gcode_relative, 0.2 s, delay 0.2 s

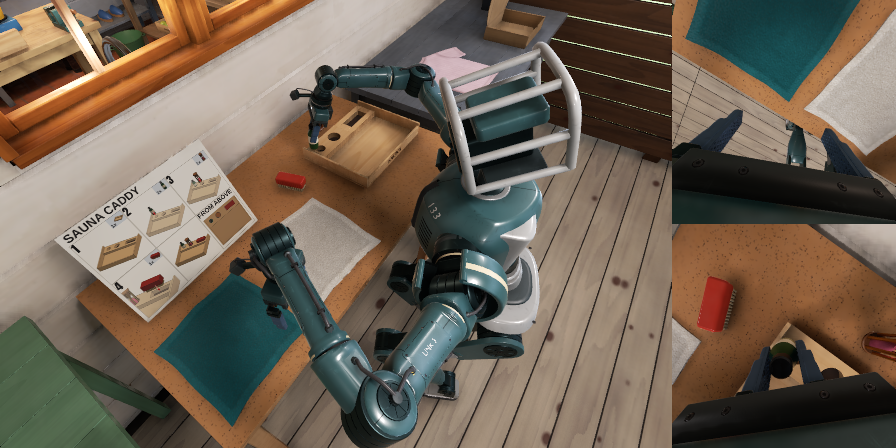R 553 -329 107, 27 14 -95, 47 -88 0, 33. L 385 302 181, 0 0 -100, 0 -100 0, 110. Base. Camera 161 598 883, 21 -58 -79, -96 -27 -5

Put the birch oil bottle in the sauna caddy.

T1 G91 G1 X-4.7 Y-12.1 Z-0.4 A0.5 B0.2 C0.0 S23.9
